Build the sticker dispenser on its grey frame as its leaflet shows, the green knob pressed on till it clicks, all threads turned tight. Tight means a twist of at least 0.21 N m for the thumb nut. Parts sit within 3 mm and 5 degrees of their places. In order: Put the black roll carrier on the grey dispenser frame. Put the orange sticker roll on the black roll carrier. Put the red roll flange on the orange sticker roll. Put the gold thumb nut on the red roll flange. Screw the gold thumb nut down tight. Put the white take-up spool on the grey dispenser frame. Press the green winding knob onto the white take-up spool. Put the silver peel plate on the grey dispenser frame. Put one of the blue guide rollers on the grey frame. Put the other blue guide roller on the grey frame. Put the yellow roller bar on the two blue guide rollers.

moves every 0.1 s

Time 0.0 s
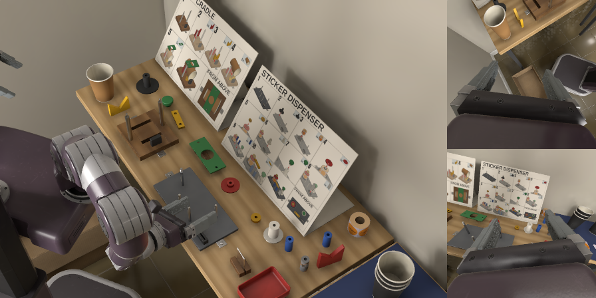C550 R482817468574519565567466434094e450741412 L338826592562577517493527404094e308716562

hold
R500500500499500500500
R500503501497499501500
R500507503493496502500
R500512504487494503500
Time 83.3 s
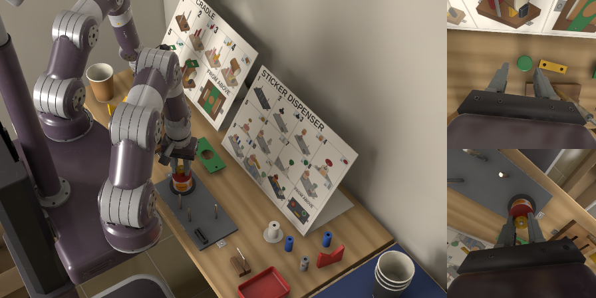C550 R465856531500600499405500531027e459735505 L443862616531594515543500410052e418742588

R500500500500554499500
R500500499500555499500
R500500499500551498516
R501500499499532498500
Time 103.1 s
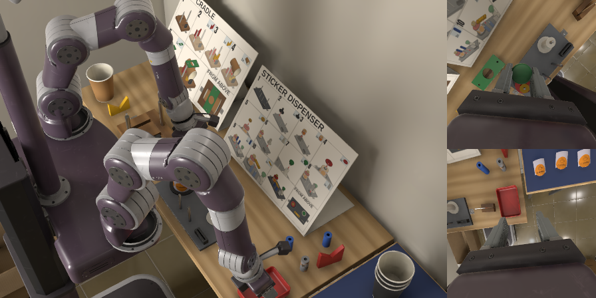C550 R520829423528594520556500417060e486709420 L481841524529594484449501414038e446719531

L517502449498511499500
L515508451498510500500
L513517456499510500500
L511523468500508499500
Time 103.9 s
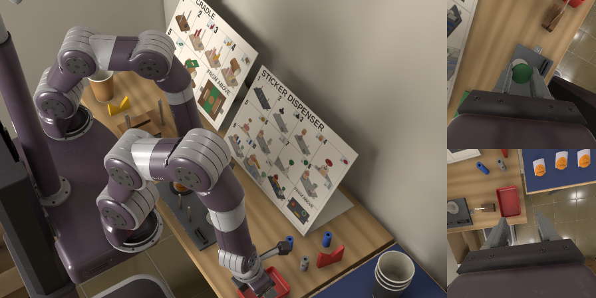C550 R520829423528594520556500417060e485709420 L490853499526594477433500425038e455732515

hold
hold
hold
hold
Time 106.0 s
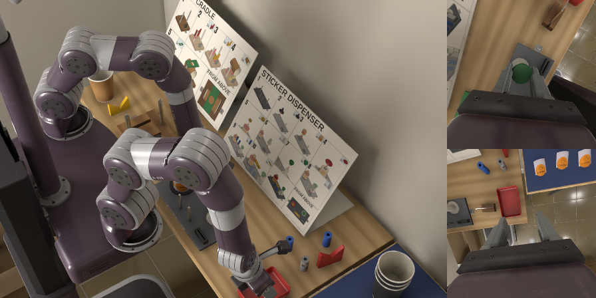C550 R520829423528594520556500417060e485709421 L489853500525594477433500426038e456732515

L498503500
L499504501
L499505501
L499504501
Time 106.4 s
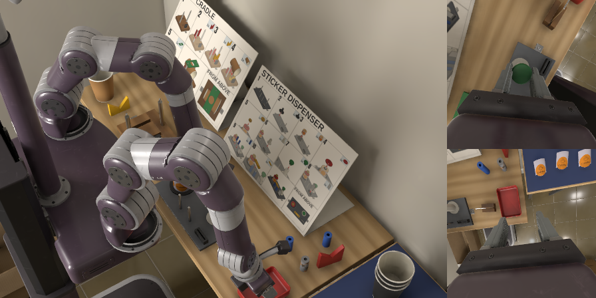C550 R520829423528594520556500417060e485709421 L489855500525594477433500426038e456734515

L499504500
L499504500
L499504500
L498504501
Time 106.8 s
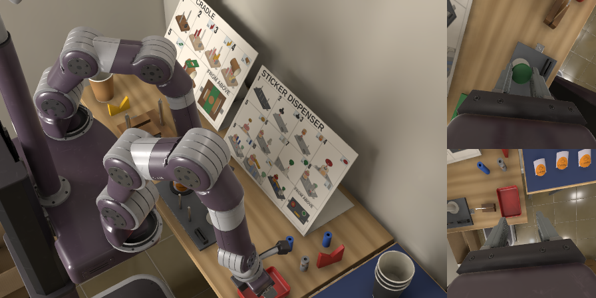C550 R520829423528594520556500417060e485709421 L489857500525594477433500426038e456736515

hold
hold
hold
L498502501
L498505500
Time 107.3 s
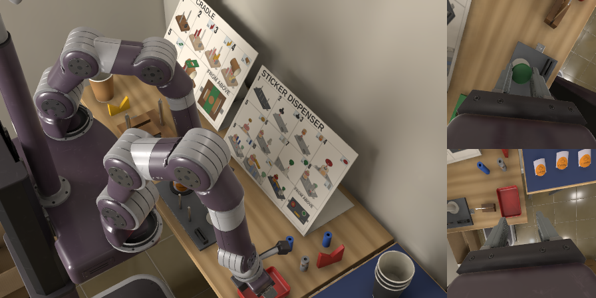C550 R520829423528594520556500417060e485709421 L489858500525594477433500426038e457737515

L498505501
L498504501
R499499501 L498506501
L498507501
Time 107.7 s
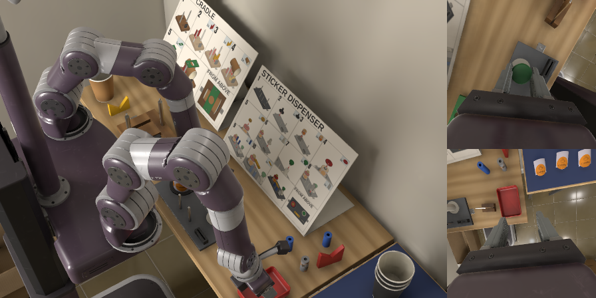C550 R520829423528594520556500417060e485709421 L489859500526594477433500426038e457738515

L498507501
L498507501
hold
hold
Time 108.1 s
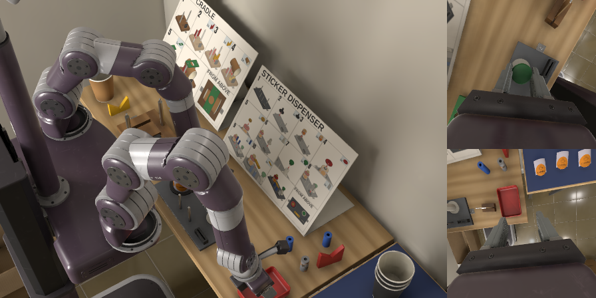C550 R519829423528594520556500417060e485709421 L489860499526594477433501426038e457739515

L498504501
L498501501
L498499501
L498498501
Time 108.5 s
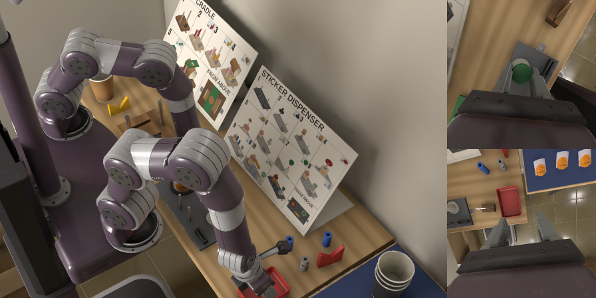C550 R520829423528594520556501417060e485709421 L489860499526594477433500426038e456738515

L498497501
hold
hold
L499499500500500500500
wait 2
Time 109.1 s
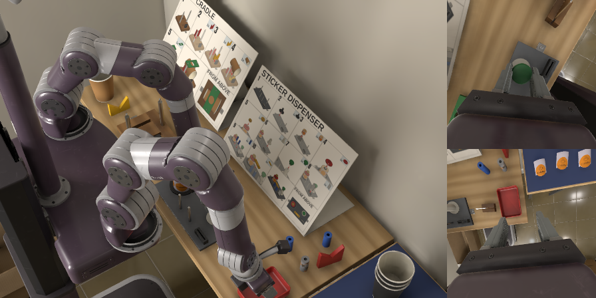C550 R520829423528594520556500417060e485709421 L489860499526594478433501426038e456738515

hold
hold
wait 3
L499499500500500500516
hold
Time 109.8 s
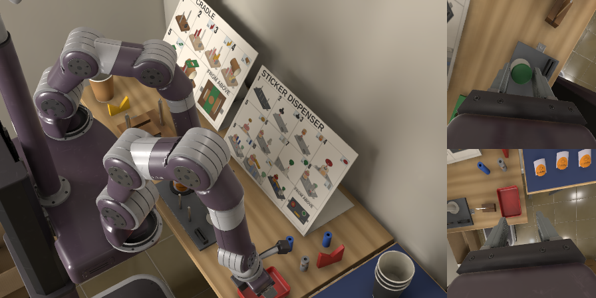C550 R520829423528594520556500417060e485709421 L490860499526594478433501426054e456738515

hold
hold
L498497501
L495487503
L495477500499502499500
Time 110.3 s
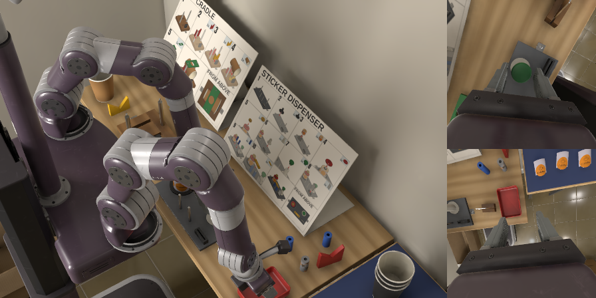C550 R520829423528594520556500417060e485709421 L489857500525594477433500426054e456736515

L503474485497507498500
L511477468496511497494
L517483457495513496500
L519490454494515495500
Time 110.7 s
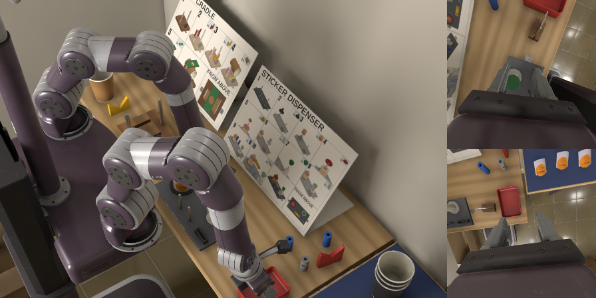C550 R520829423528594520556500417060e485709421 L493848488526592469423500436048e456729510

L519495454494515496500
L518498457494513496500
L515504466495510497500
L510508477496507498500
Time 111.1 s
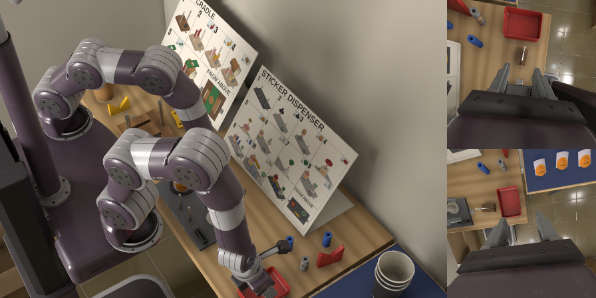C550 R520829423528594520556500417060e485709421 L501848470523588458412500452048e460734503

L505506488
hold
L499500500
hold
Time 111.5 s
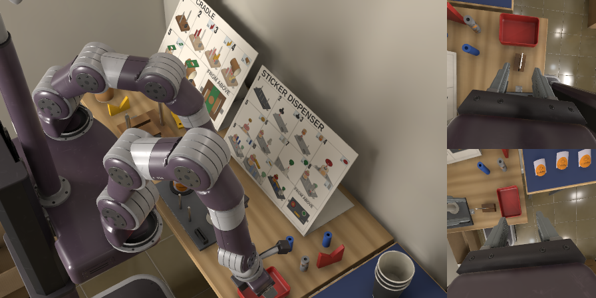C550 R520829423528594520556500417060e485709421 L502850467523587456411500454048e461737502

hold
L500500499500500500480
L501506497
L503514494
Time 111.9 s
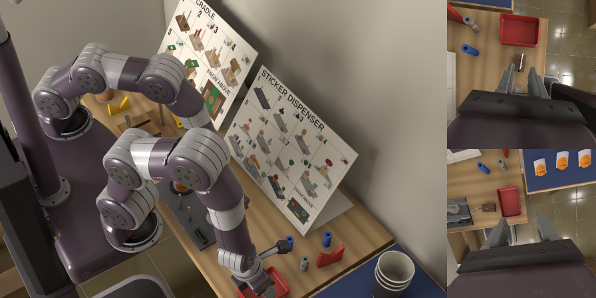C550 R520829423528594520556500417060e485709421 L503851466522587456411500454028e462738501

L505521490
L506523488
L505520490
L503514493
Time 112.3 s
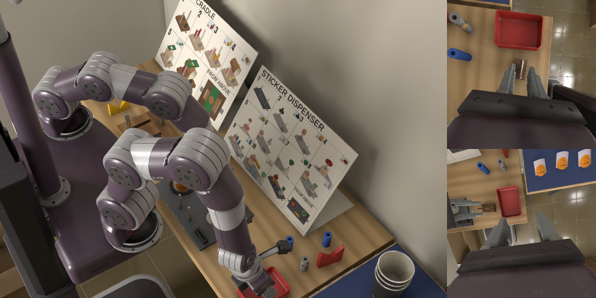C550 R520829423528594520556500417060e485709421 L505861462522587456411499455028e464748498

L501508496
L500503498
hold
hold
hold
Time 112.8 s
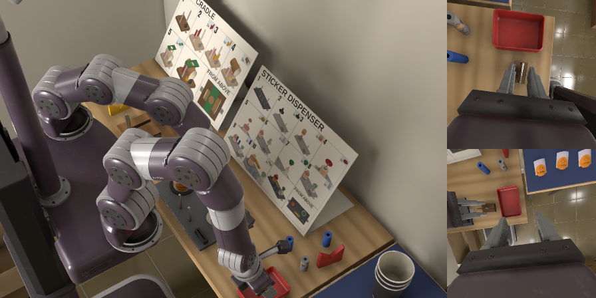C550 R520829423528594520556500417060e485709421 L506863460522587456411500454028e465750497

L499500501
L500501500500500499472
hold
L499499500500500500500
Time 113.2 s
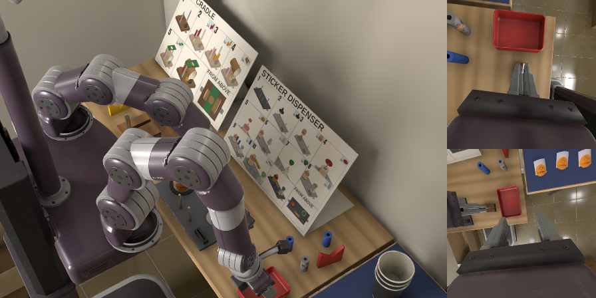C550 R520829423528594520556500417060e485709421 L506864460523587456411500454005e465751497

L499499501
L499497501
L497488504500499500500
L494478509501499500500
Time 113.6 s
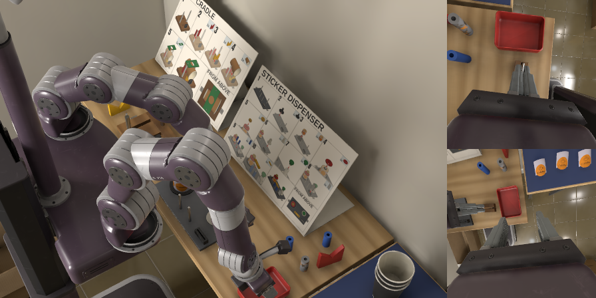C550 R520829423528594520556501417060e485709421 L506860462523587456411500454005e464749497

L484473517502498501500
L474472524503497502500
L465478528504496503500
L458486529504496503500
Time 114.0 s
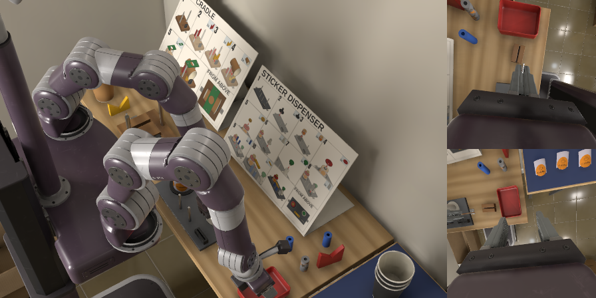C550 R520829423528594520556501417060e485709421 L495850472524589461414501449005e458735502

L456494528504496503500
L458501526503497503500
L471510518502498502500e493502505
L484516510502499501500
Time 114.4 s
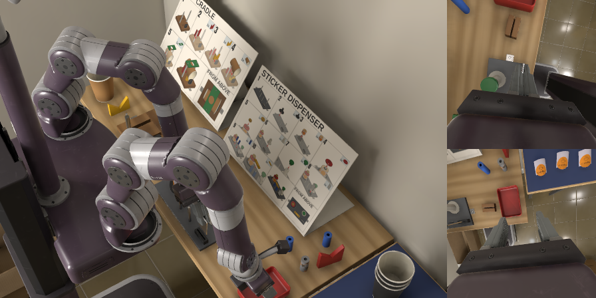C550 R519829423528594520556500417060e485709421 L481851481523591465416500446005e451731506

L493513504
hold
L499500500
hold
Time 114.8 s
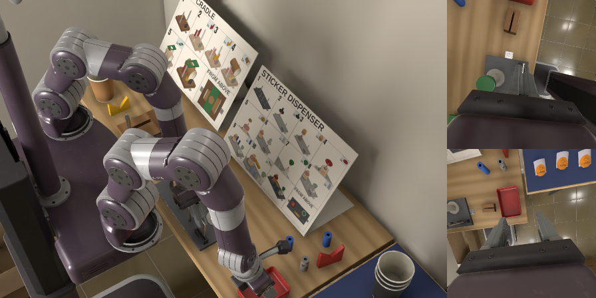C550 R520829423528594520556500417060e485709421 L480854482522591466416500446005e451734506

hold
hold
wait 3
L498501501
L498503501499500501500
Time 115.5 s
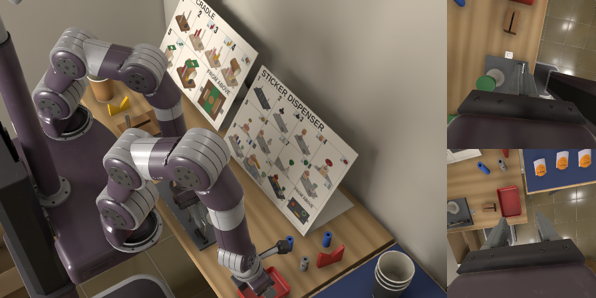C550 R520829423528594520556500417060e485709421 L480855482522591466416501446005e451734506

L499504501
L499505501
L499505501
L499504501
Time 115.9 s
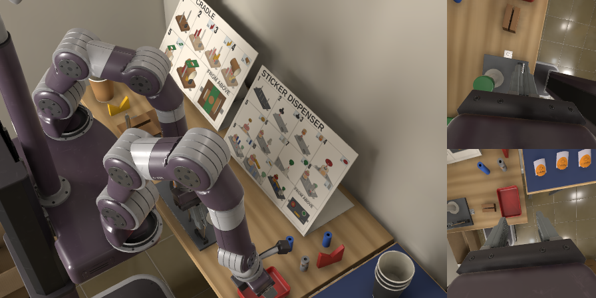C550 R520829423528594520556500417060e485709421 L480857482521591465416499446005e453736506

L499504501
L499505501500499500500
L499505500
L499504500
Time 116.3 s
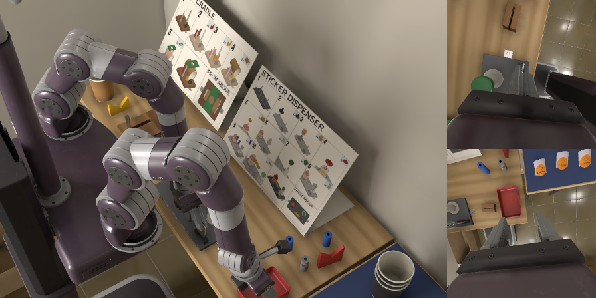C550 R520829423528594520556500417060e485709421 L480859482522591466417499445005e453738506

L498499501
L498499501
hold
hold
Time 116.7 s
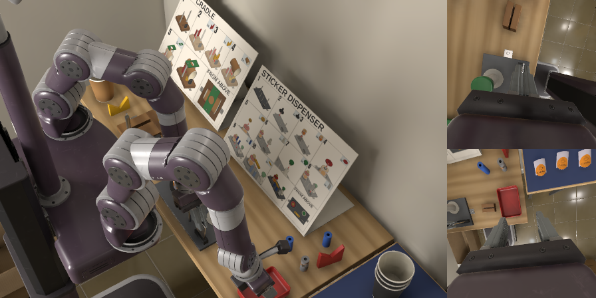C550 R520829423528594520556500417060e485709421 L480859482522591466417499445004e453738506

hold
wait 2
L499499500
L499499500500501499500
L500498499
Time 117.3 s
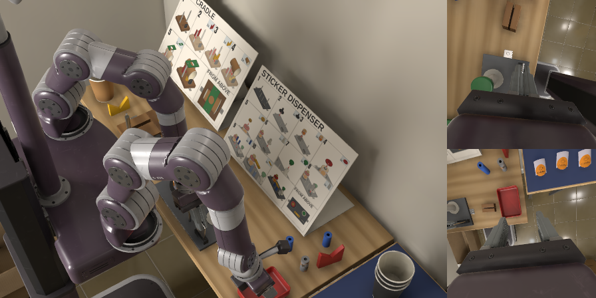C550 R520829423528594520556500417060e485709421 L480859482522591466416500446004e453738506

L500499498499500499500
L499501499498500499500
L499502500497500499500
L498502502497500498500
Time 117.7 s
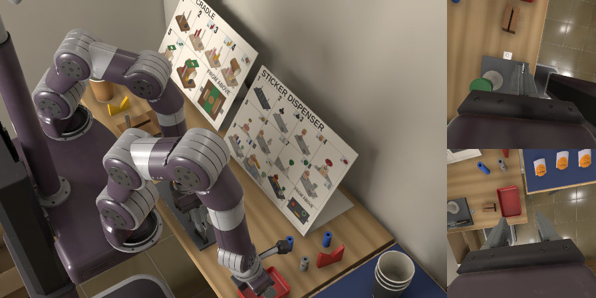C550 R520829423528594520556500417060e485709421 L480859481523590463416499446004e453739507

L498502503497500497500
L498503503496500497500
L498504502496500498500
L498504502
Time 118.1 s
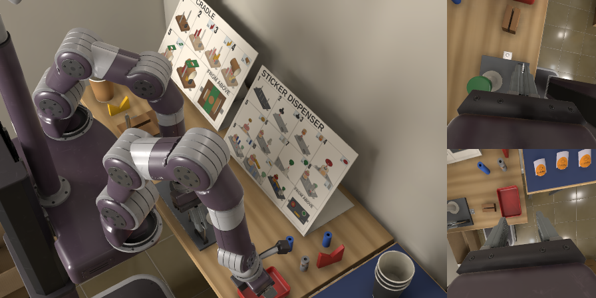C550 R520829423528594520556500417060e485709421 L480861482526587459416499446004e453742509

L498504502499500499500
L498504501
L499503500
hold
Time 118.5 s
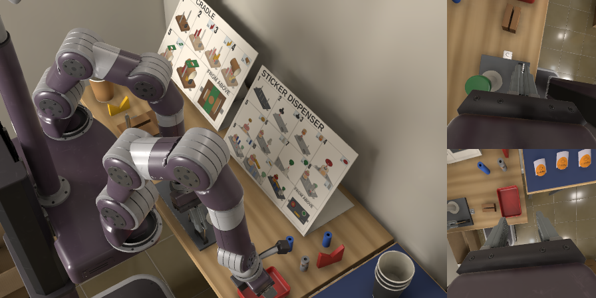C550 R520829423528594520556500417060e485709421 L479862483527586458416500446004e453744510

L499499500
hold
hold
hold
hold
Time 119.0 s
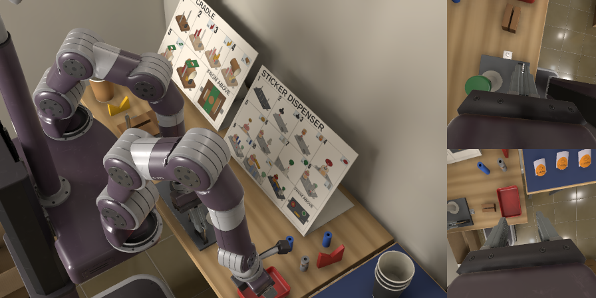C550 R520829423528594520556500417060e485709421 L479862482527587458416499446004e453743510

hold
L499500501500500500513
hold
L499499500
hold
